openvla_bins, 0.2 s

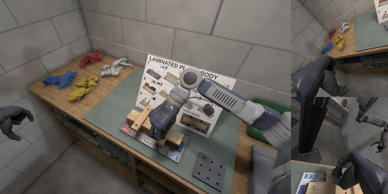R 62 141 533, 0 70 72, -81 42 -41, 28, tips 16 24 125, 24 67 125, 7 67 125, -10 43 56, -22 42 51. L -459 117 523, 0 70 72, 0 72 -70, 44, tips 15 -6 124, 15 -87 125, 6 -44 74, -10 -40 66, -21 -39 59. Base. Head 0 46. Camera 640, 0 -69 -72

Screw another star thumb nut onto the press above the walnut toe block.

127 130 130 130 127 126 35 128 128 128 128 128 128 128 128 128 128 128 128 128 128 128 128 128 128 128 128 128 118 128 128 128 128 128 128 128 128 128 128 128 128 128 128 128 128 128 128 128 128
